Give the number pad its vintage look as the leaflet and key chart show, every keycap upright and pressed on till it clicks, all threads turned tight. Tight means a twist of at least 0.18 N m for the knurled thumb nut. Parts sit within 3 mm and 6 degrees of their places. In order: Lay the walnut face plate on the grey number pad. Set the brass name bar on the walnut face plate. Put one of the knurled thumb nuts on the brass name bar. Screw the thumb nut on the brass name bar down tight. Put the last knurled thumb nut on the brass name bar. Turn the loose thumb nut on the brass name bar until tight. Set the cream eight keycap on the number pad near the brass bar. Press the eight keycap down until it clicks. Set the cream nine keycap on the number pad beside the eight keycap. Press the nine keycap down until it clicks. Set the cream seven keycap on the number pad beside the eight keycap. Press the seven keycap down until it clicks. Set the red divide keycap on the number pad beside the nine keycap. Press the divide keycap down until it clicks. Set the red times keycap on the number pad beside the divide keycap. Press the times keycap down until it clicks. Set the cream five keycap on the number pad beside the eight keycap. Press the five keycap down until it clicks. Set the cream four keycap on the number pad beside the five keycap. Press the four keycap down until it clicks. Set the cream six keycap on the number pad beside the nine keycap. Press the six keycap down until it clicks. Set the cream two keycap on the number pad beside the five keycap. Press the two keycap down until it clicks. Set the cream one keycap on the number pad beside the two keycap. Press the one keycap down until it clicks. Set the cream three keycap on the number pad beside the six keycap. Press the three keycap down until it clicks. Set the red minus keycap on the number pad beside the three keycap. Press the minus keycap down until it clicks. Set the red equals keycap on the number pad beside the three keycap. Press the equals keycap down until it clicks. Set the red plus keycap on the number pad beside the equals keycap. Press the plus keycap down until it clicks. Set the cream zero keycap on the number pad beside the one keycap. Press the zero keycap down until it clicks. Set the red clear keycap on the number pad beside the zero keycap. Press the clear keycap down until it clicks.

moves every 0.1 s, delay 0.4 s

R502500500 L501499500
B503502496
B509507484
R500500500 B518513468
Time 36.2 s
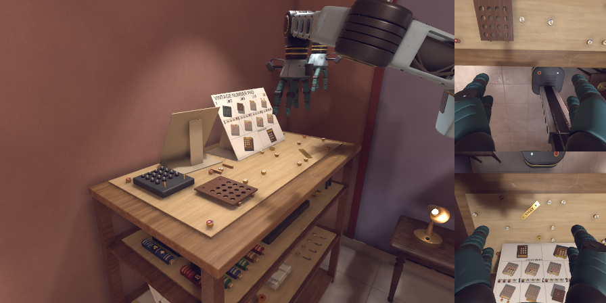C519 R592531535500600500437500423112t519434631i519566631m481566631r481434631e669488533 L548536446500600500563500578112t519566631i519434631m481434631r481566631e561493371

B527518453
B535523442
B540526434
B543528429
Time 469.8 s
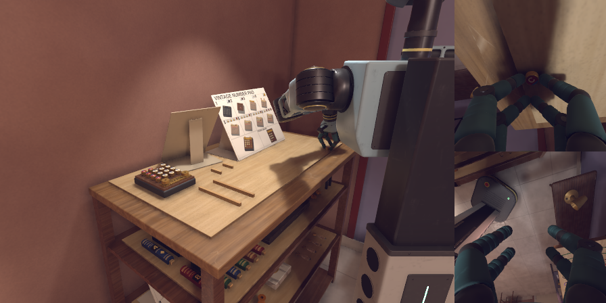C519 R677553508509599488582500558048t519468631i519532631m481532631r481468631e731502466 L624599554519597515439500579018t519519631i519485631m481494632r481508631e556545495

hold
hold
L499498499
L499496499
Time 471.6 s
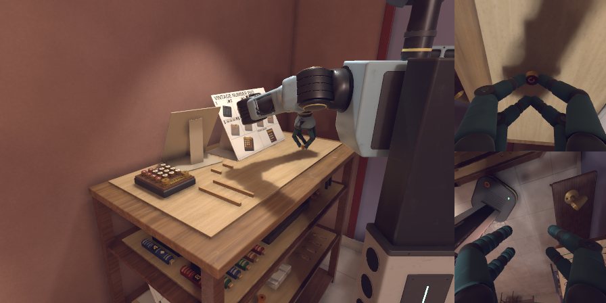C519 R677553508509599488582500558048t519468631i519532631m481532631r481468631e731502466 L586592536512599509418504557013t519517630i519487631m481495630r481506630e520544482

L426486452497489503500
L427486452498490502500
L428486451498490502500
L428485451499490502500
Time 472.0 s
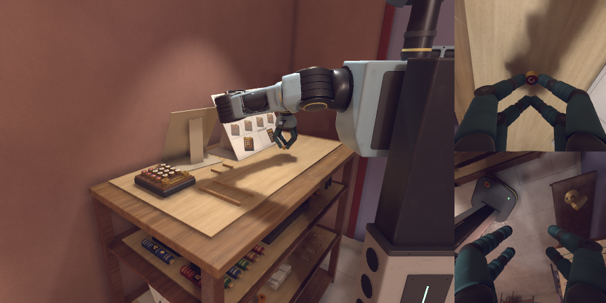C519 R677553508509599488582500558048t519468631i519532631m481532631r481468631e731502466 L561588522507599507411503545013t519517630i519487631m481495630r481506630e502539465

L428485451499490503500e501449423
L428485452499491502500
L428485452500491502500
L427486453500491502500
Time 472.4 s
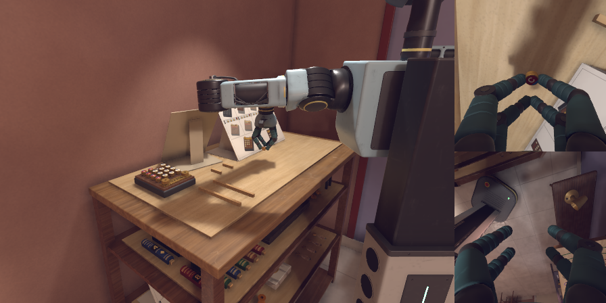C519 R677553508509599488582500558048t519468631i519532631m481532631r481468631e731502466 L537584507504600506406502534013t519517630i519487631m481495630r481506630e490525441

L426486453501491502500e525475446
L426487454501491502500e524483454
L425488455502491501500e521491464
L424489457502491501500e517495472
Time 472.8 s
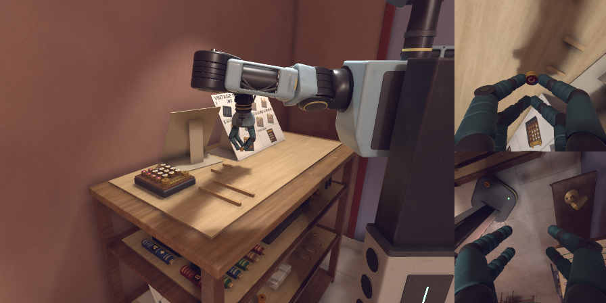C519 R677553508509599488582500558048t519468631i519532631m481532631r481468631e731502466 L513580491502600506403500524013t519517630i519487631m481495630r481506630e492508416

L422492460502491501500e511500481
L420494465503491501500e504504491
L419501474505491501500e494512503
L418509487507491501500
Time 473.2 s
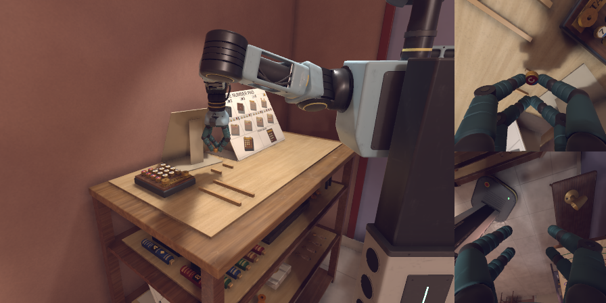C519 R677553508509599488582500558048t519468631i519532631m481532631r481468631e731502466 L489576477500600508401499513013t519517630i519487631m481495630r481506630e500501399

L425520505508492500500
L437529522509493500500
L455533531508494500500
L473531529506496501500
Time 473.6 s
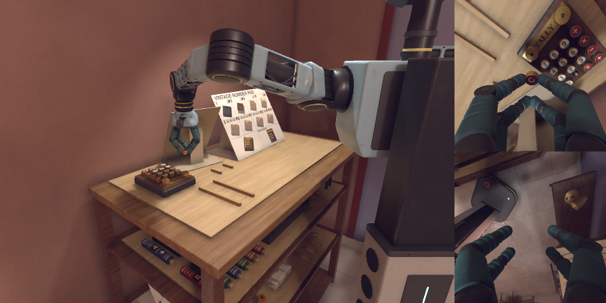C519 R677553508509599488582500558048t519468631i519532631m481532631r481468631e731502466 L463574466499599512400499503013t519517630i519487631m481495630r481506630e502503395

L487523521504498501500
L496513511
hold
hold
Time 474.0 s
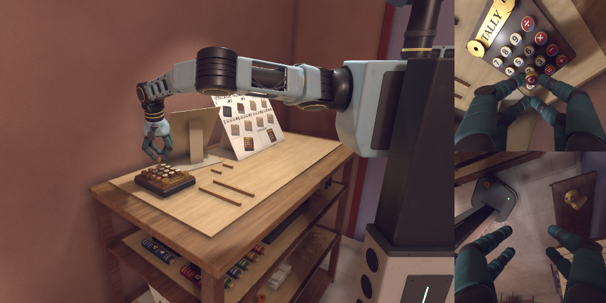C519 R676552508509599488582500558048t519468631i519532631m481532631r481468631e731502466 L441582470500598521400501495013t519517630i519487631m481495630r481506630e495510406

hold
hold
hold
hold
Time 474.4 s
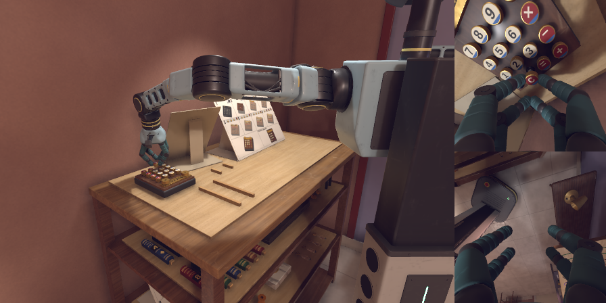C519 R677553508509599488582500558048t519468631i519532631m481532631r481468631e731502466 L438588476499597524400501493013t519517630i519487631m481495630r481506630e492514412

L502498500
L503499500
hold
L502499499
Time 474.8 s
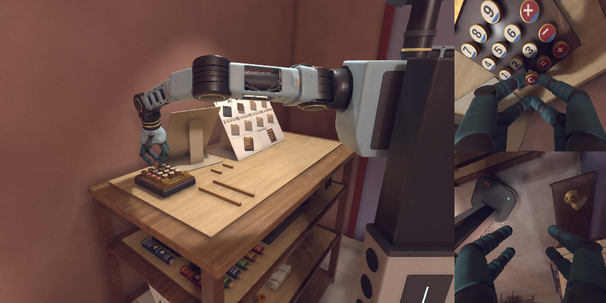C519 R677553508509599488582500558048t519468631i519532631m481532631r481468631e731501466 L438588476499597524400501493013t519517630i519487631m481495630r481506630e492514412

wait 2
L501499500500501501500
L502500501501501501500
L502503501
L501506500
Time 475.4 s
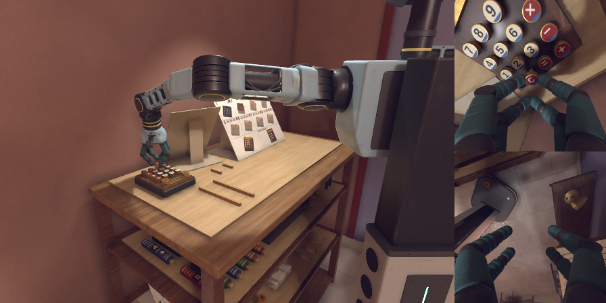C519 R677553508509599488582500558048t519468631i519532631m481532631r481468631e731502466 L438588476499597524400501493013t519517630i519487631m481495630r481506630e492514412

L501508500
L501508499
L501505499
hold
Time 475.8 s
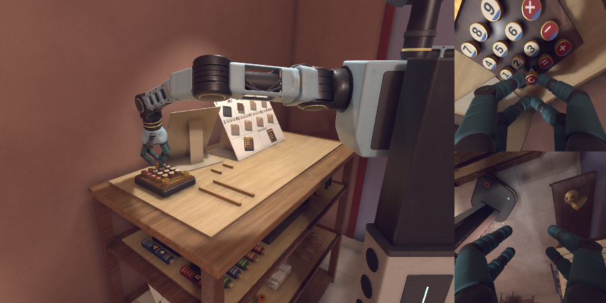C519 R677553508509599488582500558048t519468631i519532631m481532631r481468631e731502466 L439588476498597525400500494013t519517630i519487631m481495630r481506630e492514411

L501500499
hold
hold
Lt500495499i500510496m500509496r500491496
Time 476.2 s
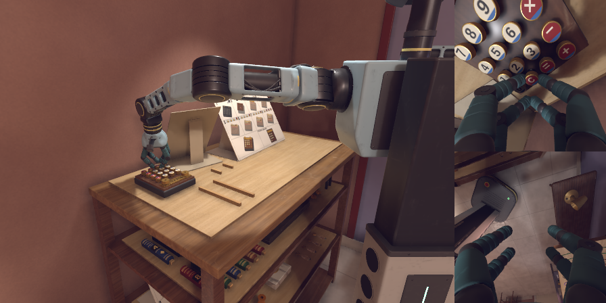C519 R677553508509599488582500558048t519468631i519532631m481532631r481468631e731502466 L438591477498597525400500494013t519517630i519487631m481495630r481506630e492514412

L501498499t499500500i500499500m500501500r500501500
Lt500502500i500498500m500498500r500502500
L501497499t500504500i500496500m500496500r500504500
L501496499t500507500i500493500m500487500r500512500
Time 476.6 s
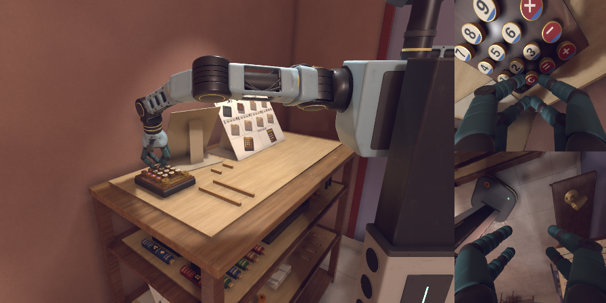C519 R677553508509599488582500558048t519468631i519532631m481532631r481468631e731502466 L438591477498597525400500494013t519517630i519487631m481495630r481506630e492514412

L501493499t500508500i500492500m500485500r500512500
L500489499t500503500i500494500r500511500
L497486499t500498500r500506500
L491488499
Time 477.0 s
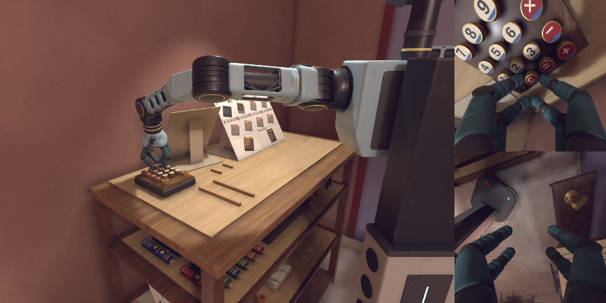C519 R677553508509599488582500558048t519468631i519532631m481532631r481468631e731502466 L439591477498597525400500494020t519520630i519484631m481493631r481509630e492514412

L485492499
L484496499
L487499499
L492501499
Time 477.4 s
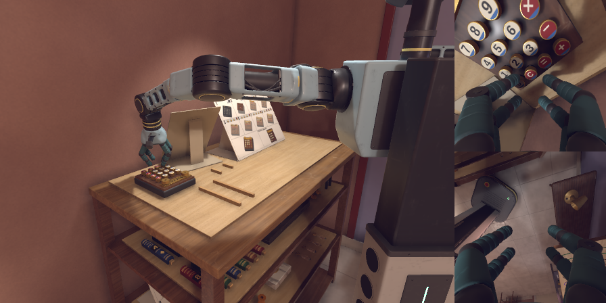C519 R677553508509599488582500558048t519468631i519532631m481532631r481468631e731502466 L438588477498597525400500494030t518524631i519478631m481479631r481521631e492513412

L497504499
L499512500
L500520501
L500519501
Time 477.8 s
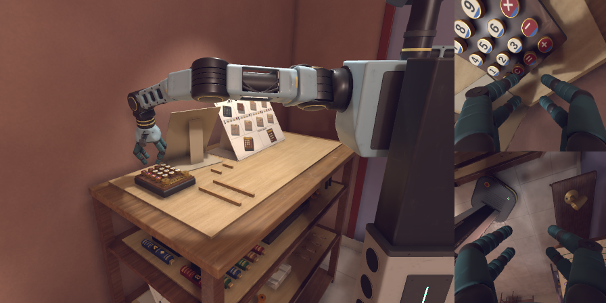C519 R677553508509599488582500558048t519468631i519532631m481532631r481468631e731501466 L433587477499597525400500494028t518522631i519478631m481478631r481522631e491515415

L499515501e499507503
L497499500i500497503
L495482498i500495505
L496479498i500494505
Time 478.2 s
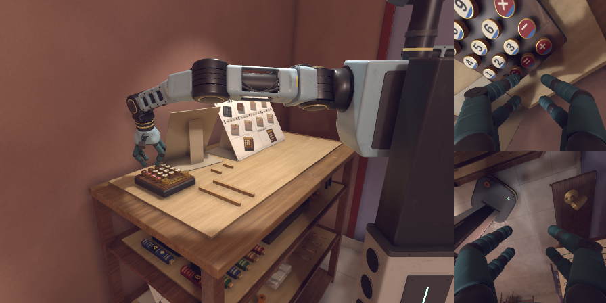C519 R677553507509599488582500558048t519468631i519532631m481532631r481468631e731501466 L433589477499597525400500494027t518522631i519479629m481478631r481522631e491516417

L499481497
Li500499500
Li500501499
hold
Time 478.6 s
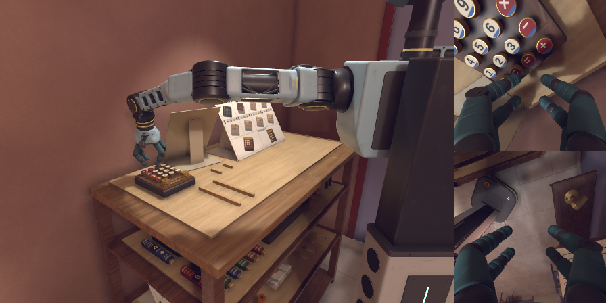C519 R676553508509599488582500558048t519468631i519532631m481532631r481468631e731502466 L432587477499597524400501494028t518522631i519478631m481478631r481522631e491517417

L500500500
hold
hold
L501499499
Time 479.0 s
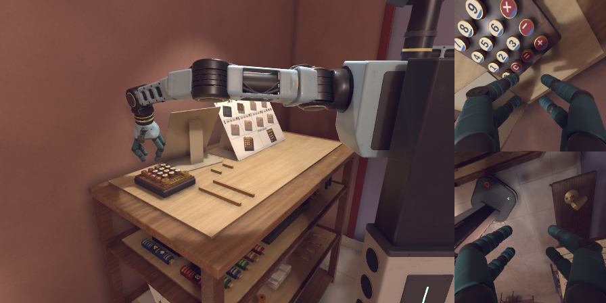C519 R677553508509599488582500558048t519468631i519532631m481532631r481468631e731502466 L432583476498597525400500494029t518522631i519477632m481478631r481522631e491515415

hold
hold
hold
L506491493t500507500i500494500m500493500r500507500
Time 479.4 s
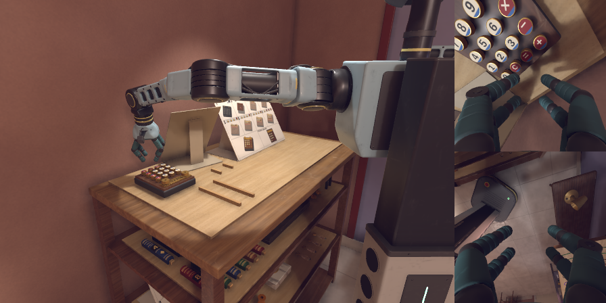C519 R676552508509599488582500558048t519468631i519532631m481532631r481468631e731502466 L432584476498597525400500494028t518522631i519478631m481478631r481522631e491515415

L512481485499501499500t500519500i500482500m500481500r500519500
L522470471498501497500t500525500i500475500m500474500r500526500
L529465460496501495500m500479500r500521500
L533462454489500496500e517478466
